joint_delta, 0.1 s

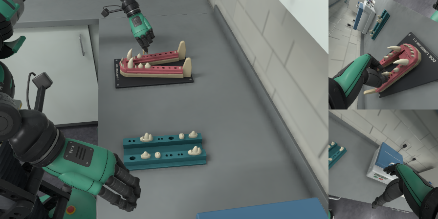R joints 69 70 -32 123 -105 98 -138, 426 -278 323, 0 0 -100, 100 0 0, 96, tips 15 -12 123, 21 106 124, 4 106 125, -13 107 122, -28 104 102. L joints 85 93 -94 85 131 -58 -102, 438 504 95, 33 11 -94, -31 95 0, 1, tips 15 -35 124, 16 -59 126, 7 -43 67, -10 -41 60, -21 -41 54. Torso joints 329. Camera 537 -549 800, -1 70 -71, 100 4 3

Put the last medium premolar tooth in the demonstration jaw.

L495497496495508505491499t501494498i500506498m500500501r500500501l500500500
